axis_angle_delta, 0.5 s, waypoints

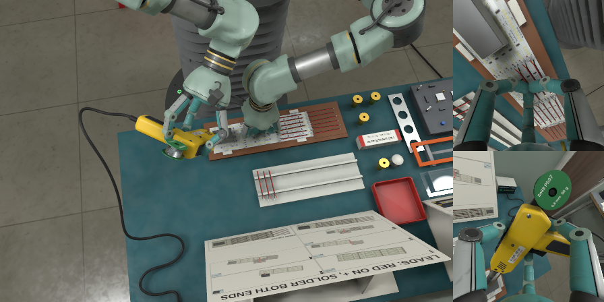R 532 -163 249, 63 -53 -57, -65 -76 0, 63, tips 0 -42 146, 33 18 146, -34 20 146. L 430 18 16, 0 0 -100, -100 1 0, 0, tips 0 9 132, 6 -4 132, -6 -4 132. Base. Camera 859 -129 951, -38 5 -92, 18 98 -2

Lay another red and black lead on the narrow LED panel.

right position: -0.1 0.0 0.1; rotation: -0.97 0.08 -0.22 0.2; gripper: 4.9; thumb: 0.1 2.9 -0.9; index: -2.8 -2.9 -1.7; middle: 1.6 -1.1 -0.6
left position: 0.0 0.0 -0.7; rotation: -0.30 0.02 0.95 0.2; gripper: 0.3; thumb: 0.0 0.3 0.0; index: 0.3 -0.1 0.0; middle: -0.3 -0.1 0.0
base: 0.0 0.0 0.0
